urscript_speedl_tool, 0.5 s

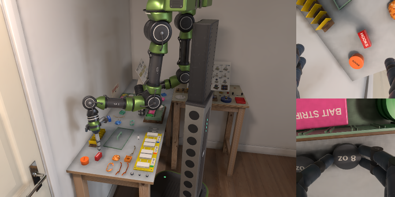R -56 876 1607, 0 100 0, -18 0 -98, 39, tips 0 -28 145, 12 28 146, -12 29 146. L -321 750 1069, -20 94 28, 55 34 -77, 126, tips 0 75 145, 12 -74 147, -12 -74 147. Base. Camera 893, 0 42 91, 100 1 0

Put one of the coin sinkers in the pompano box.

speedl(in_tool([0.010, -0.002, -0.102, 0.00, 0.00, 0.00]), a=5) # right
rq_move(206) # right
set_thumb([0.000, 0.000, 0.000]) # right
set_index([0.000, -0.002, -0.001]) # right
set_middle([0.000, -0.002, -0.001]) # right
speedl(in_tool([0.000, 0.000, 0.000, 0.00, 0.00, 0.00]), a=5) # left
rq_move(0) # left
set_thumb([0.000, 0.000, 0.000]) # left
set_index([0.000, 0.000, 0.000]) # left
set_middle([0.000, 0.000, 0.000]) # left
set_base([0.000, 0.000, 0.000])
